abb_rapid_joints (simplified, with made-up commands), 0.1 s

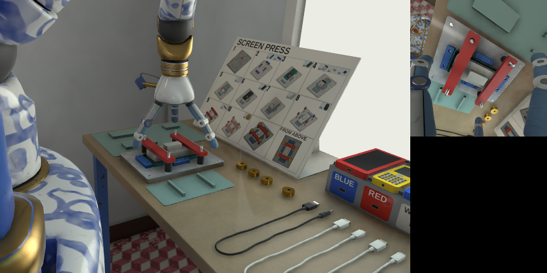R joints -83 -45 -124 118 -56 44 70, 316 -330 61, 4 -4 -100, 24 -97 5, 142, tips 0 -92 141, 87 50 137, -87 50 137. Torso joints 526. Base. Camera -441 -117 359, 88 -33 -35, -33 -94 6
MoveAbsJ [-83.3,-45.3,-124.2,117.8,-56.3,44.2,69.9], v10, fine, tool0;
g_MoveTo 142.1;
Set_thumb [0.0,-92.4,141.1];
Set_index [87.0,49.7,136.8];
Set_middle [-86.6,50.0,137.0];
Set_torso [526.2];
Set_base [0.0,0.0,0.0];

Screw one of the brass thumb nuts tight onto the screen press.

MoveAbsJ [-82.7,-44.8,-123.3,117.5,-55.3,45.1,69.0], v80, fine, tool0;
g_MoveTo 141.9;
Set_thumb [0.0,-92.7,141.8];
Set_index [87.8,49.3,137.0];
Set_middle [-86.8,50.0,136.9];
